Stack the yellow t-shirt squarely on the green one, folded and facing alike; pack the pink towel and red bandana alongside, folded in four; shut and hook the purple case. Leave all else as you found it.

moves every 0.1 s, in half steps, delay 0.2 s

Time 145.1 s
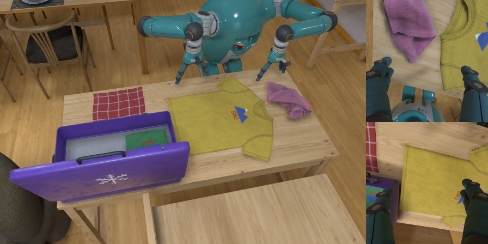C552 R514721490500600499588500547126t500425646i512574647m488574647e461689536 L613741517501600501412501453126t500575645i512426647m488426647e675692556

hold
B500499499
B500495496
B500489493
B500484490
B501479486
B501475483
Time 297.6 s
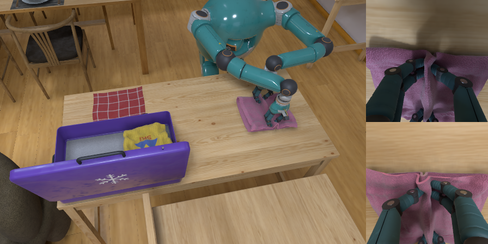C552 R613768462500600500403500477010t500486646i512514647m488513648e552711505 L604769500498600499598502520005t500514645i512490646m488492647e671713534

Rt500514494i500490496m500488495 Lt500469481i500523488
Rt500525487i500481491m500479491 L502508501
Rt500532480i500474487m500473486
R500508500t500531481
Ri500476488
R500508500
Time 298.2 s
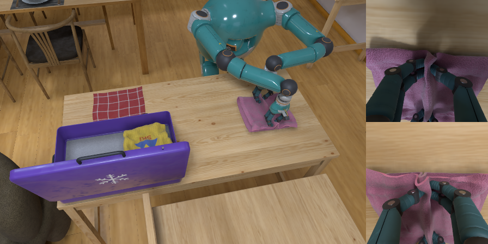C552 R613768462500600500403500477005t500489645i512511646m488511646e552711505 L604769500498600499598502520004t500513645i512491646m488492646e671713534

hold
hold
hold
R500510500
hold
R500508500
hold
hold
L502508501
hold
hold
hold
hold
R500510500
hold
hold
R500508500
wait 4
L502506501
R500510500
L502508501
hold
hold
hold
R500500500502502501500 L502498501
R501488498 L504488501501500498500
R501474496 L504474501
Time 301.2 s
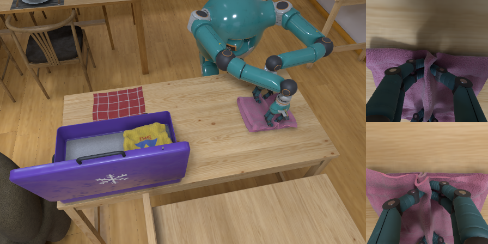C552 R613768462500600500403500477005t500489645i512511646m488511646e552711505 L604769500498600499598502520004t500513645i512491646m488492646e671713534

R501460498 L502460501501498498500
R501452498 L499454502
R501454498 L499454502501500498500
R502454501 L501454503
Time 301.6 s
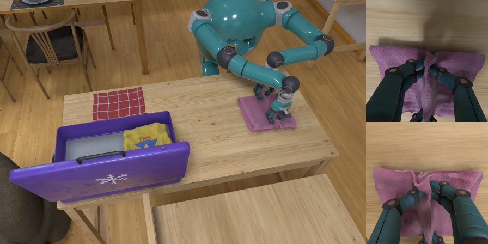C552 R613762462500600500402500478005t500489645i512511646m488510646e553708505 L605763500499600500598501521004t500513645i512491646m488492646e671710534

R500456500 L500456504501500498500
R500454500 L499456504
R499456502 L497454503
R499454502 L498454506e497462503
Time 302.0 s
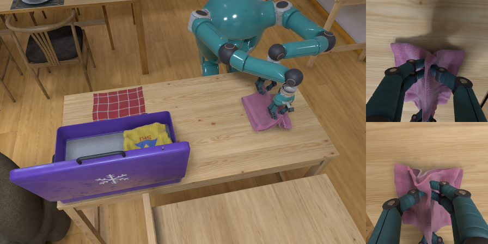C552 R613752462499600500402500478005t500489645i512511646m488511646e554703506 L605753501500600500598500521004t500513645i512491646m488492646e671705534

R499454502 L498456506
R501454503 L498456506e498448510
R499454502 L498454506e496442511
R499454504 L500454506e498450512
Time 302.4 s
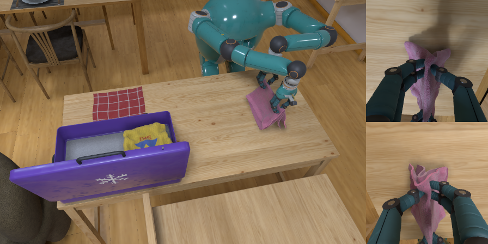C552 R613742463499600500402500478005t500489645i512511646m488511646e555698507 L604743502500600500598500521004t500513645i512491646m488492646e670698535

R496460505502504501500 L500460506502502501500e498458512
R494462504500512500500 L502462505500512500500e499462513
R490470505498522499500 L506470507498520499500e504472512
R481472506498528499500 L508474507498524499500
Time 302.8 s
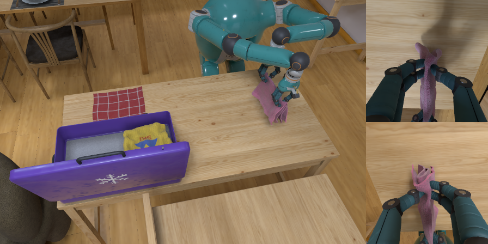C552 R613733464499600501402499480005t500489645i512511646m488511646e557692509 L604734502500600500598500519004t500513645i512491646m488492646e669687537

R476476506498528499500 L512476509499526497500
R472480506498528499500 L514478509499526497500
R469482508498528499500 L515480510498526499500
R469482508498528499500 L515482510498528499500
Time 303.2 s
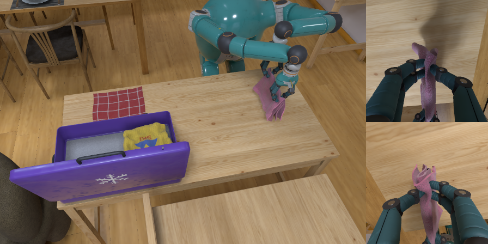C552 R609727465500600499400500499004t500489645i512511646m488510646e551689508 L606728504501600499600499501004t500513645i512491646m488493646e670682539

R469480509498528499500t500529482 L514482509498528499500
R470482510498528499500e458476497 L511484506499526497500
R473484509496528499500 L509484504497526497500
R476486508497528497500 L509486504497528497500
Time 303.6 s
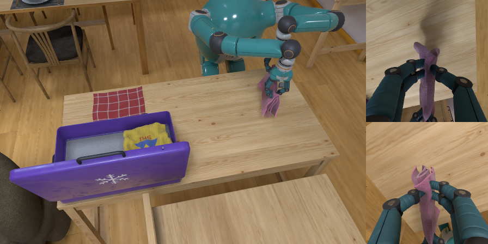C552 R602723467500600497402501519004t500489645i512511646m488510646e542687505 L609724506501600497598499481003t500513645i512491646m488493646e673681541

R477486510497528497500m500475487 L510486502497528497500
R476488512497528497500 L510488497497526497500
R474486512497526497500 L510488497497526497500t500470482
R474488512499526497500 L510488495497528497500e508486512
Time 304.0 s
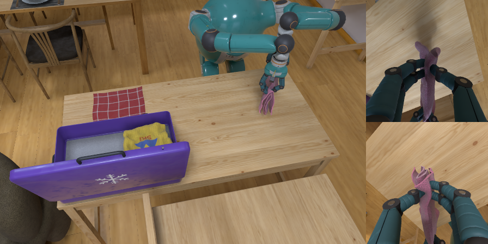C552 R597720469502600495408504539004t500489645i512511646m488510646e533684505 L611721506502600495592496462003t500512645i512491646m488493646e674681542

R475488514496528499500 L511488494497528497500e507476515
R475488514496528499500 L511488494497526497500
R477488515497528497500 L510488495497526497500
R479490516497528497500 L509490493497528497500
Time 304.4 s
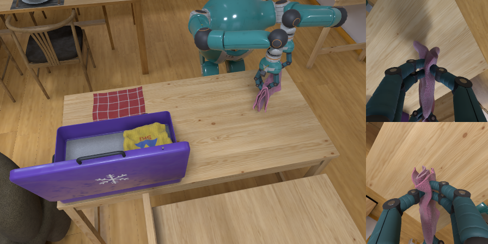C552 R592717472502600492417507556004t500489645i512511646m488510646e526682505 L614718505503600492583493444003t500512645i512491646m488493646e675678544

R479490516496528499500 L508490490497528497500
R479490516497528497500 L507492492497526497500
R481490516497526497500 L505492493495526496500
R483490517498526495500 L504490491496528494500
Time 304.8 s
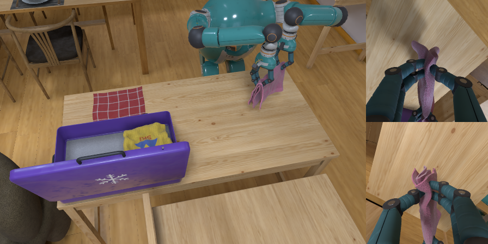C552 R587715476502599489431510571003t500489644i512510646m488510646e519680505 L615716503503599489570490429003t500512645i512491646m488493646e676678545

R482490519498528495500 L504490489496528494500
R482490519498528495500 L502492488498526495500
R482492519497526497500 L502492488498526495500e498488506
R484492520497526497500 L501492487496528494500e496478509
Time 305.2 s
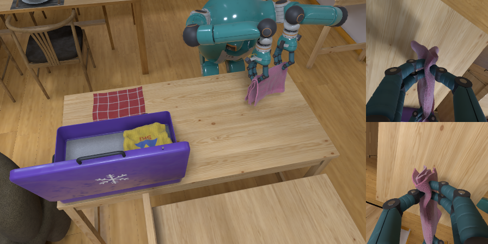C552 R583713479504599486447514583003t500489644i512510646m488510646e513679506 L616714501504599486554486417003t500512645i512491646m488493646e676678545

R484492520498528495500 L501492487496528494500e497484507
R484492520496528494500 L501492487496526494500
R487494518496526494500 L499494485498526495500
R490494515497522497500 L499494487498522495500
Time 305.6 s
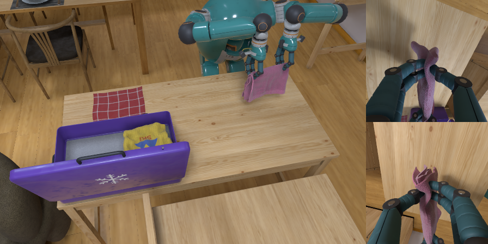C552 R580711484504598483465517592003t500489644i512510646m488509646e509677508 L616713498505598483536482408003t500512645i512491646m488493646e675675546

R493498512499516497500 L499498491497516497500
R495498507
R497498501500504500500
R500500500
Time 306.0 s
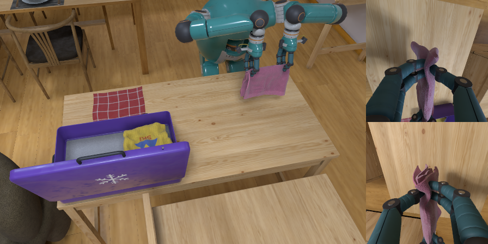C552 R578711487504598480478520595003t500490644i512510646m488509646e505676509 L616712496505598480522479405003t500512645i512491646m488493646e674675545

hold
hold
hold
B500498500
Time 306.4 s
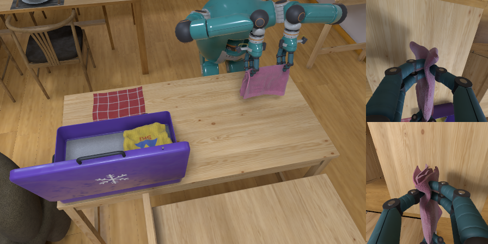C552 R578710487504598480479520596003t500490644i512510646m488509646e505676509 L616712496505598480522479405003t500512645i512491646m488493646e674675545

B500496500
B500495500
B500493500
B500490500
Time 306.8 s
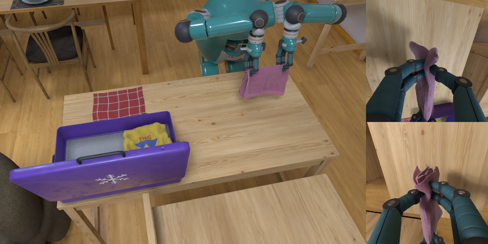C552 R577711487504598480479520596003t500490644i512510646m488509646e504676509 L615712495505598480522479405003t500512645i512491646m488493646e673675545

B500488500
B500487500
B500485500
B500483500
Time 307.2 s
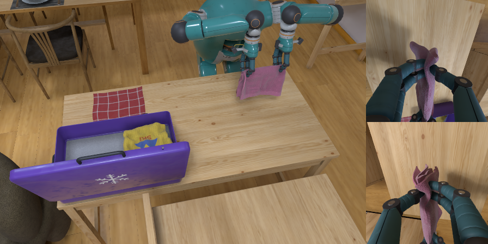C552 R572711485504598480479520596003t500490644i512510646m488509646e501676508 L611712494505598480522479405003t500512645i512491646m488493646e669675544

B501481500
B501479500
B500477500
B500476500
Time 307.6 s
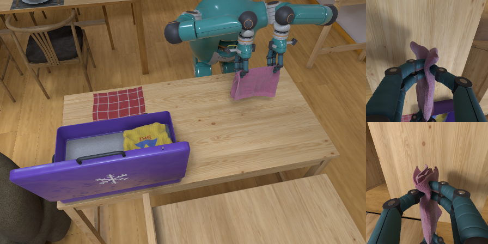C552 R565710484504598480479520596003t500490644i512510646m488509646e494676506 L604712493505598480522479405003t500512645i512491646m488493646e663675542

B500474500
B500473500
B500471500
B501470500
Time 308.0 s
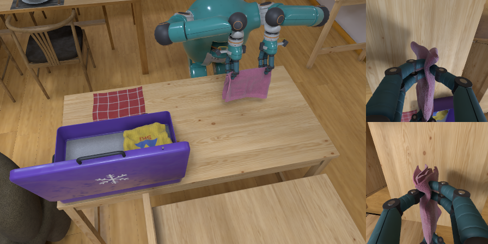C552 R555710481504598480479520596003t500490644i512510646m488509646e484676504 L593712490505598480522479405003t500512645i512491646m488493646e652675540

B501468500
B500467500
B500466500
B500465500
